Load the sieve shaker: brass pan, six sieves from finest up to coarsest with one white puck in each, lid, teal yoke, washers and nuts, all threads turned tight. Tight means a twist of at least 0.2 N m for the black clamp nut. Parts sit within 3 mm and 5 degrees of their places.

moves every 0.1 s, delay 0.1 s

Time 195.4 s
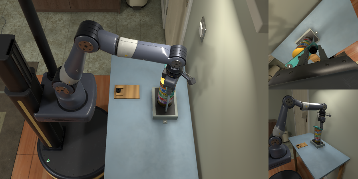C557 R545755414500600500456500410029e463687430

R499500500500544500500
R499500499500553500500
R499500499500554500500
R499500499500554500500
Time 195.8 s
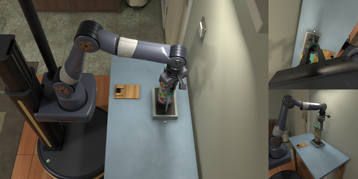C557 R545755414500600500407500462025e463687430

R499500499500555500500
R499500499500554500500
R498500499500554500500
R498500499501554500500
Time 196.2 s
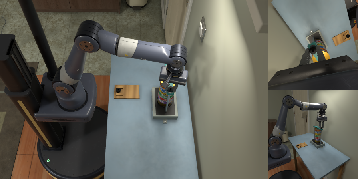C557 R545755414500600500410500543025e463687430

R498500499501555500500
R498500499500554500500
R497500499500555500500
R497500499500554500500
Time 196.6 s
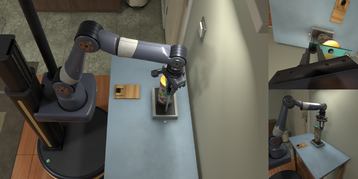C557 R545755414501600500472500596025e463687430

R497500500501555501500
R497500500501554501500
R497500500501555501500
R497500500501555500500
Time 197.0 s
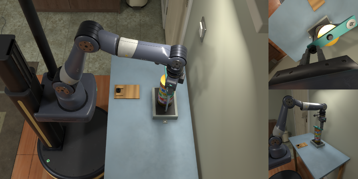C557 R545755414500600500552500585025e463687430

R497500500501555500500
R497500501501554501500
R498500501501554501500
R498500501501555500500
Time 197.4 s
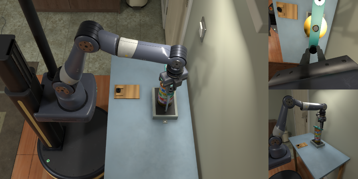C557 R545755414500600500598500519025e463687430

R498500501501555500500
R498500501501554500500
R498500501500555500500
R499500501500555500500
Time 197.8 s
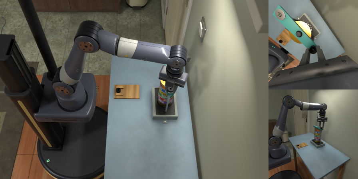C557 R545755414500600500580500440025e463687430

R499500501501554500500
R499500501501554500500
R499500500501551500500
R499500500500531500500
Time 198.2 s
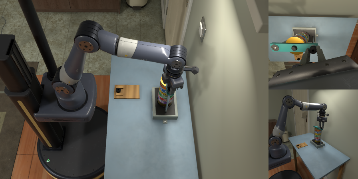C557 R545755414500600500512500401025e463687430

R499500500500511500500
hold
hold
R499500500500477500510
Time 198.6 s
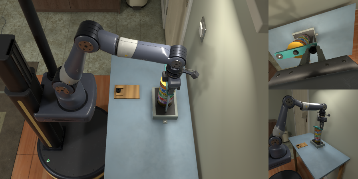C557 R545755414500600500502500400025e463687430

R499500500500454500509
R499500500500447500500
R500499500500446500500
R500499500500446500500
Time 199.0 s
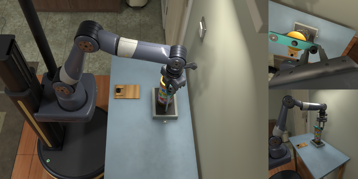C557 R545755414500600500570500428034e463687430

R499499500500445500500
R499499499500445500500
R499499499500446500500
R499500500500446499500
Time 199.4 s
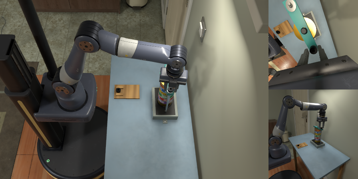C557 R545755414499600500600501505034e463687430

R499500500500446499500
R499499500500446500500
R499499499500445500500
R499499499499445500500
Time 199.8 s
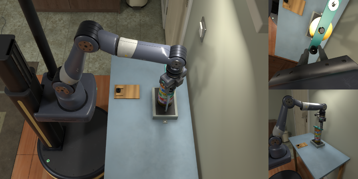C557 R545755414500600500564500577034e463687430

R499499500499446500500
R500500500500445500500
R500500500500446500500
R499500500500446500500
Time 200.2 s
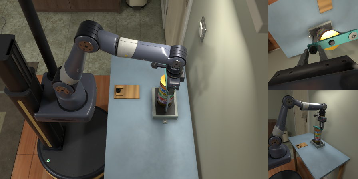C557 R545755414500600500486500599034e463687430

R499499500500445500500
R499499499499445500500
R499499499499445500500
R499500500500445500500
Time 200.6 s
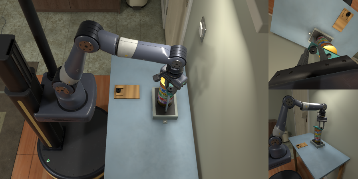C557 R545755414500600500417500556034e463687430

R499500500500446500500
R499499500500447500500
R499499500500445500500
R499500500500445500500
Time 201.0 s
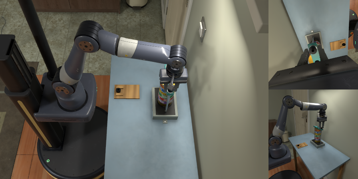C557 R545755414500600500403500477034e463687430

R499500500500445499500
R500499500500446499500
R499499499500449500500
R499500499500468500500
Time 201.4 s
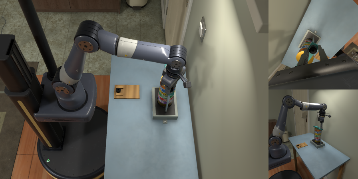C557 R545755414500600500450500413034e463687430

R499499500500489500500
R499499500
hold
R500500499500504500480
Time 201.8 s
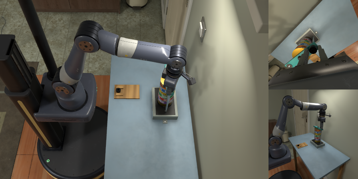C557 R545755414500600500459500409034e463687430

R499499500500524500500
R499499500500544500500
R499499500500553500500
R499499500500554500500
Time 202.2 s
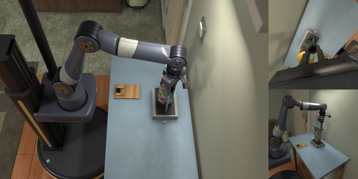C557 R545755414500600500417500444025e463687430

R499499499500555500500
R499499499500554500500
R498499499500554500500
R498499499500554500500
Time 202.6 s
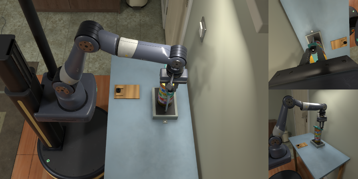C557 R545755414500600500403500524025e463687430

R498499499500554500500
R498499499500554500500
R498499500500555500500
R498499500500555500500
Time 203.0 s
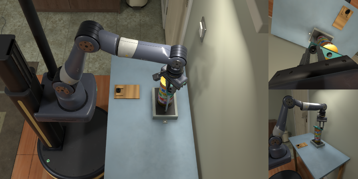C557 R545755414500600500453500588025e463687430

R498499500500554500500
R498499500501554500500
R498499500501555500500
R498499500500552500500
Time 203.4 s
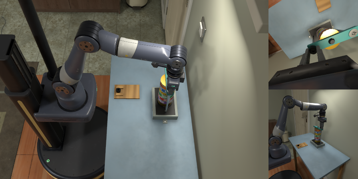C557 R545755414500600500533500594025e463687430

R499499500500539500500
R499499500500485500500
hold
hold
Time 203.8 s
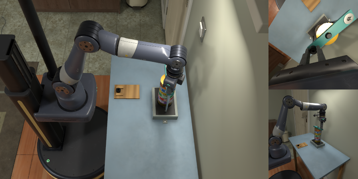C557 R545755414500600500539500592025e463687430

hold
hold
R499499500500521500500
R499499500500543500500
R500499500500551500500
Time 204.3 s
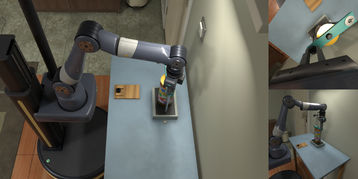C557 R545755414499600500558501582025e463687430

R500499499501547499500
R499500499501529499500
R499500500500510500500
hold
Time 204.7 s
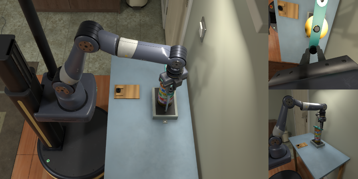C557 R545755414500600500591500541025e463687430

hold
R499500500500501500511
hold
hold
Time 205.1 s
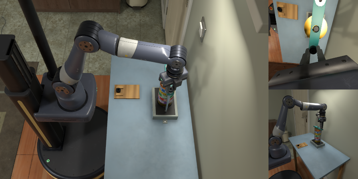C557 R545755414500600500592500540030e463687430

R499499500500500500500
R499498499
R499491500
R498484501500498500500
